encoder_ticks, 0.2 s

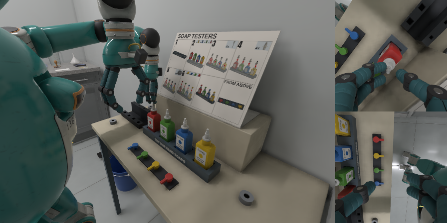R joints 122 67 -86 132 -63 79 70, 295 -122 275, -1 0 -100, -96 -29 1, 49, tips 0 -33 145, 12 32 147, -12 32 146. L joints 100 49 -81 100 -81 83 121, 451 83 182, 0 -1 -100, 64 77 -1, 15, tips 0 16 146, 12 -15 147, -12 -15 147. Torso joints 480. Base. Camera 205 -490 427, 43 78 -44, 87 -48 0
3433,2809,1068,3548,1332,2944,2840,49,0,-33,145,12,32,147,-12,32,146,3189,2602,1126,3181,1126,2990,3426,15,0,16,146,12,-15,147,-12,-15,147,480,0,0,2048

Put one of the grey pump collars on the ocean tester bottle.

3433,2807,1068,3547,1332,2944,2841,49,0,-33,146,12,32,147,-12,32,146,3196,2646,1146,3199,1144,3018,3305,15,0,16,146,12,-15,146,-12,-16,146,480,0,0,2048
